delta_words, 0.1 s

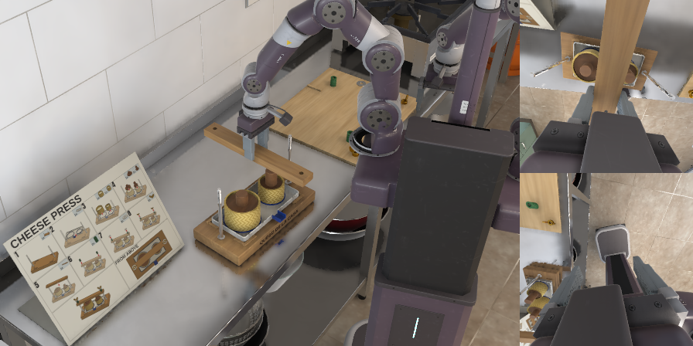R 499 1060 1553, 0 100 0, 96 0 -28, 94. L -7 1103 1415, 0 100 0, 64 0 77, 44. Base. Camera 1361, 0 64 77, 100 0 0

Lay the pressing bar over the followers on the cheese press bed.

R right 3 down 1 away 3 tipaway 0 L right 3 up 2 away 3 tipaway 0 close 10 B500500500
